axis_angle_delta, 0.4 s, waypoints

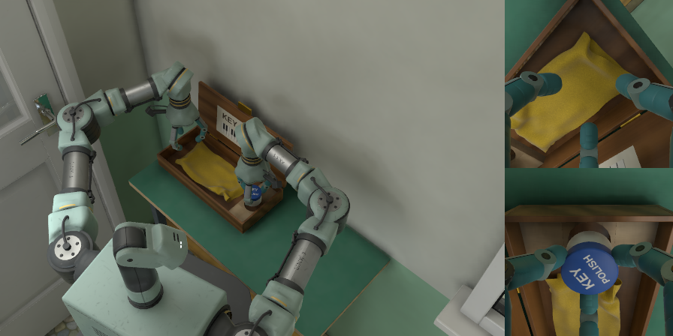R 520 46 81, 0 0 -100, -71 70 0, 43, tips 0 -29 146, 26 15 146, -25 15 146. L 574 304 115, 0 -1 -100, 49 87 -1, 54, tips 0 35 147, 31 -17 147, -30 -17 147. Base. Camera -295 -426 1369, 54 31 -78, 49 -87 -1

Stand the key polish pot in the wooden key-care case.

right position: -0.1 0.0 -2.6; rotation: 0.02 0.09 -1.00 0.3; gripper: 2.8; thumb: 0.0 1.2 -0.4; index: -1.6 -0.9 -0.6; middle: 1.5 -0.9 -0.6
left position: 0.0 0.0 0.0; gripper: 5.5; thumb: 0.0 0.0 0.0; index: 0.0 -0.1 0.0; middle: 0.0 0.0 0.0
base: 0.0 0.0 0.0
